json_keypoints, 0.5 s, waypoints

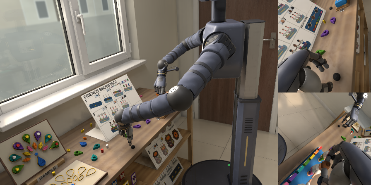R 372 -149 853, 0 1 -100, 13 99 1, 5, tips 18 34 104, 18 62 107, 6 45 63, -10 43 56, -22 42 51. L 513 279 787, 0 0 -100, -26 97 0, 32, tips 14 -23 125, 24 -71 125, 6 -70 125, -10 -40 66, -21 -39 60. Base. Camera 210 1237 1443, 21 -91 -36, -98 -19 -10
{"right": {"points": [372.5, -150.5, 972.9, 370.4, -161.4, 852.8, 373.7, -136.8, 853.1], "thumb": [18.0, 33.7, 103.7], "index": [17.9, 62.4, 106.6], "middle": [6.4, 44.5, 63.0], "ring": [-10.3, 42.9, 56.1], "little": [-21.9, 42.0, 50.6]}, "left": {"points": [513.2, 279.3, 907.1, 506.0, 304.6, 787.1, 519.6, 253.9, 787.1], "thumb": [14.4, -23.3, 124.7], "index": [24.2, -71.0, 125.1], "middle": [6.3, -70.5, 125.1], "ring": [-10.1, -40.2, 65.8], "little": [-21.4, -39.4, 59.7]}, "base": [0.0, 0.0, 0.000]}

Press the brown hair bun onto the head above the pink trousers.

{"right": {"points": [372.8, -150.2, 971.8, 370.6, -159.2, 851.8, 373.2, -139.3, 851.9], "thumb": [17.8, 33.6, 103.4], "index": [17.9, 61.4, 106.7], "middle": [6.5, 44.0, 63.3], "ring": [-10.4, 43.0, 56.0], "little": [-21.6, 42.0, 50.4]}, "left": {"points": [514.1, 279.2, 907.1, 506.8, 304.6, 787.1, 520.4, 253.8, 787.1], "thumb": [14.5, -23.1, 124.7], "index": [24.2, -71.1, 125.1], "middle": [6.3, -70.4, 125.1], "ring": [-10.1, -40.2, 65.9], "little": [-20.7, -39.3, 58.9]}, "base": [0.1, 0.0, 0.000]}
